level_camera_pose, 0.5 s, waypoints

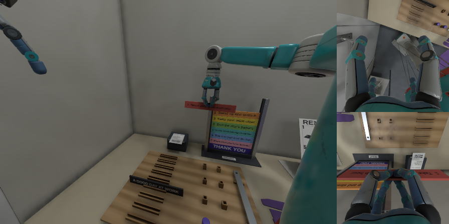R 195 132 547, -2 100 -1, -48 0 88, 6, tips 0 -10 123, 11 0 122, 0 9 123, -9 0 123. L -250 -12 141, 0 100 0, 70 0 72, 126, tips 0 73 123, 73 0 123, 0 -73 123, -73 0 123. Base. Head -46 17. Camera 453, 0 30 95, 100 0 0
R549533387498600499452500588006t500500500i500500500m500500500r500500500 L437497285500600500570500572126t500500500i500500500m500500500r500500500 B500500500 E500500

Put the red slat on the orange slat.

R581512396497600500453499588000t500514492i483500489m500481487r520500488
